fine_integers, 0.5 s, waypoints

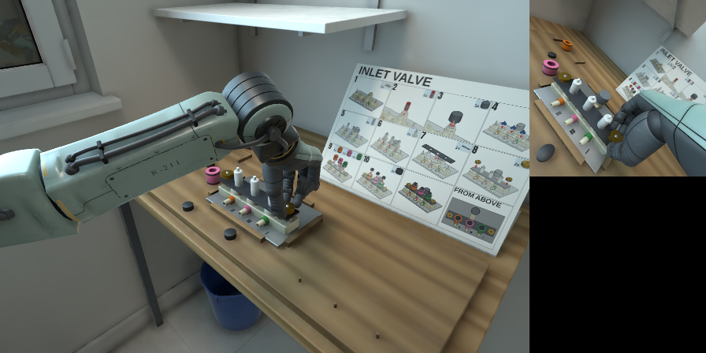R 314 -439 88, 1 -2 -100, 81 -58 2, 24, tips 19 34 148, 31 77 150, 8 78 150, -14 49 77. Base. Camera -176 -351 448, 85 -8 -52, -11 -99 -2
31444,-43936,8800,27762,14244,68,2401,1904,3415,14848,3117,7678,14998,812,7774,14995,-1362,4852,7741,0,0,0

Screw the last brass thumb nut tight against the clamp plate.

31423,-44025,8886,25373,18324,187,200,2088,5010,14477,2998,6673,14761,771,6861,14745,-1364,4808,7702,-11,2,-5
